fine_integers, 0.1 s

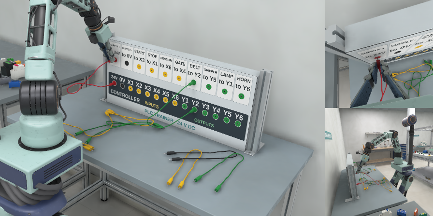R 668 240 252, 49 -3 -87, -6 -100 0, 11. Base. Camera -715 -863 796, 79 46 -41, 52 -85 6
66797,23969,25244,30179,-945,7971,1130,0,0,0

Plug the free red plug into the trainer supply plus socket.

67295,23976,25341,30146,-925,8146,0,6,0,-1
